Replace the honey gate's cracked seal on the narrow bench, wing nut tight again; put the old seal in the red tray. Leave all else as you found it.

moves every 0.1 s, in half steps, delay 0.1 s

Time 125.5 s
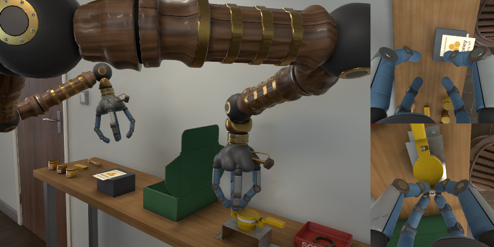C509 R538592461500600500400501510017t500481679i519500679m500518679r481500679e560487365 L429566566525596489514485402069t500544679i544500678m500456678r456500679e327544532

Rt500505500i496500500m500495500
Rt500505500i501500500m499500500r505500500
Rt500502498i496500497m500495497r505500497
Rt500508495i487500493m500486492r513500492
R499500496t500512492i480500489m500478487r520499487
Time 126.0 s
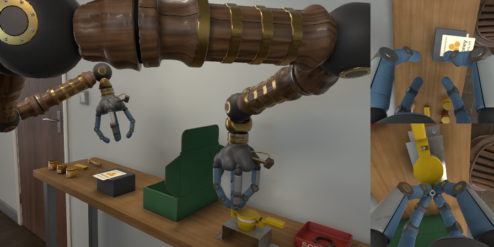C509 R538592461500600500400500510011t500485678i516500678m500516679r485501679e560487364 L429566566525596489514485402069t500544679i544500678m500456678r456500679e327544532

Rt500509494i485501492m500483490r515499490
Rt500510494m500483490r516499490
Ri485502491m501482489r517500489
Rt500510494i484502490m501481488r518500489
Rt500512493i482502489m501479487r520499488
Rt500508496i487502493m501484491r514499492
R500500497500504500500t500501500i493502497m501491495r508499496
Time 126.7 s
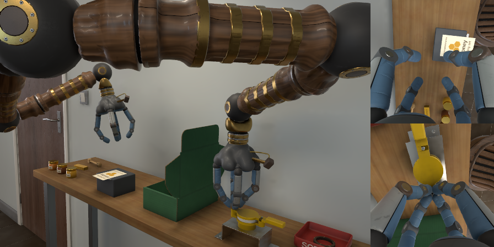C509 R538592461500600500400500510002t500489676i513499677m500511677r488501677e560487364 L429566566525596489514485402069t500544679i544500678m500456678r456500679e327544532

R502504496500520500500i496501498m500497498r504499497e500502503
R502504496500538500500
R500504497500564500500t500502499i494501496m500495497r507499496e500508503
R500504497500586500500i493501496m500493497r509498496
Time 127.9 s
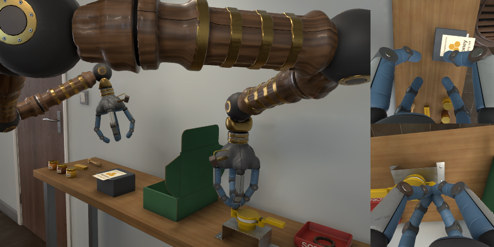C509 R538592461500600500517500598002t500489676i513498677m500510676r487501677e560491363 L429566566525596489514485402069t500544679i544500678m500456678r456500679e327544532

R502504496500596500500t500509495i483502490m500484490r518499489e500512500
R500504494500594500500t500510494i482502489m500483489r519499488
R500504494500594500500e498516504
R500504494500596500500e498514504
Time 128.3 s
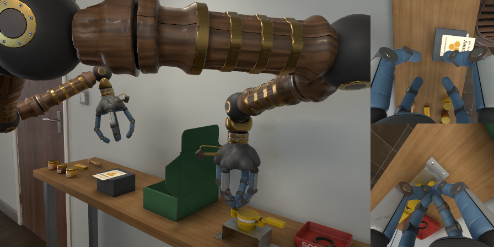C509 R538592461501600500578499562001t500489676i512498677m500510676r488501677e560493362 L429566566525596489514485402069t500544679i544500678m500456678r456500679e327544532

R500504494500596500500
R500504494500594500500e500516497
R500504494500588500500
R499504496500570500500e500512497
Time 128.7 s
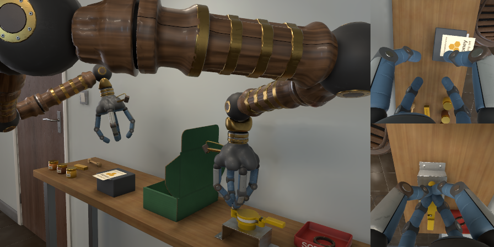C509 R538592461501600500600499495001t500489676i512498677m501510676r488501677e560496362 L429567566525596489514485402069t500544679i544500678m500456678r456500679e327545532

R499504496501548502500
R499504496500524500500
R499504496500506500500
hold
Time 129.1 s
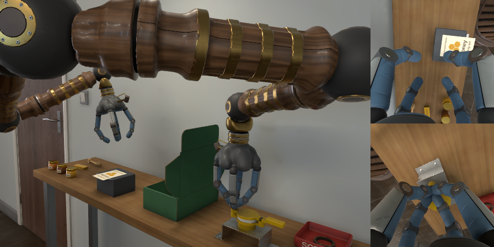C509 R538592461500600500594500466001t500489676i512498677m501510676r488501677e560496362 L429566566525596489514485402069t500544679i544500678m500456678r456500679e327545532

hold
Rt500509494i483502489m500484490r518499489
Rt500503498i490502494m500492495r510499494
Rt500495501i502502499m500504500r498499499
Rt500491503i508502502m499510503r492499502
Rt500490503i509503502m499511503r491498502
Rt500492503i508503503m500509504r492498503
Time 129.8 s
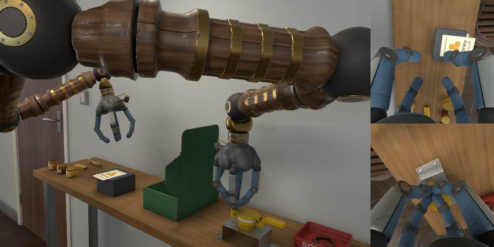C509 R538592461500600500594500466012t500483678i517498677m500515677r484501677e560497361 L429566566525596489514485402069t500544679i544500678m500456678r456500679e327545532

R500496497t500495501i507502502m500507501r494499501
R500484497t500492500i509500500m500509500r492500500
R497474497t500492500i509500500m500510500r491500500
R497474497r493500500
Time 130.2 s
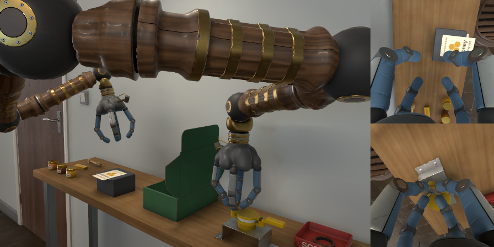C509 R538590460500600500594500466031t500474679i526500679m500525679r475500679e560495361 L429566566525596489514485402069t500544679i544500678m500456678r456500679e327545532

R499478498t500497500
hold
hold
hold
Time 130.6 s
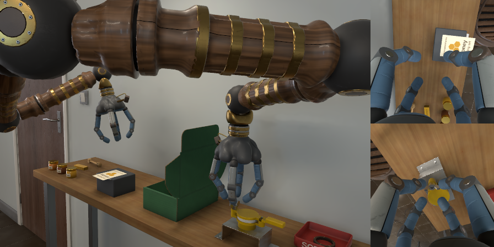C509 R538587461500600500594500466042t500469679i531500679m500531679r470500679e560494361 L429566566525596489514485402069t500544679i544500678m500456678r456500679e327545532

hold
R496470495t500497500i503500500m500503500r497500500e502478499
R491438492t500491500i508500500m500509500r491500500e502458499
R473424484t500489500i510500500m500510500r489500500
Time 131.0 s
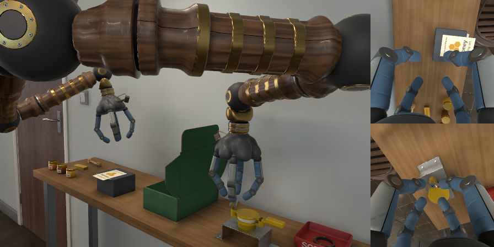C509 R537580460500600500594500466048t500466679i534500679m500533679r467500679e560489360 L429566566525596489514485402069t500544679i544500678m500456678r456500679e327545532

R452426475m500508500
R435438466
R428448462e498466494
R437460467
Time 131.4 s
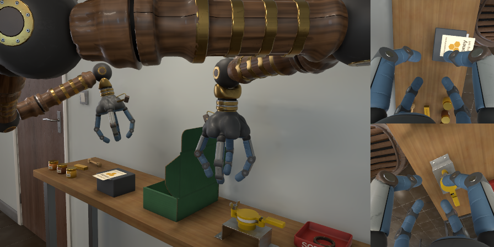C509 R524566454501600500594499466064t500458679i541500679m500541679r458500679e560481357 L429566566525596489514485402069t500544679i544500678m500456678r456500679e327545532

R454470476
R476486487
R492496494
hold
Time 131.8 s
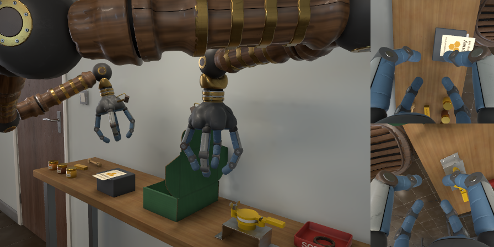C509 R518562451500600500594500466064t500458679i541500679m500541679r458500679e560479356 L429566566525596489514485402069t500544679i544500678m500456678r456500679e327545532

hold
hold
hold
hold
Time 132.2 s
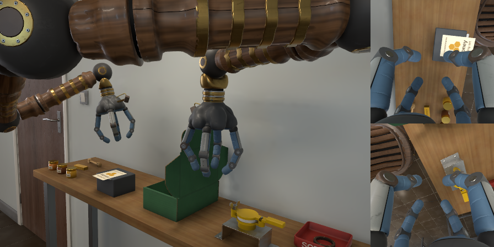C509 R518562451500600500594500466064t500458679i541500679m500541679r458500679e560479356 L429566566525596489514485402069t500544679i544500678m500456678r456500679e327545532

hold
hold
hold
hold
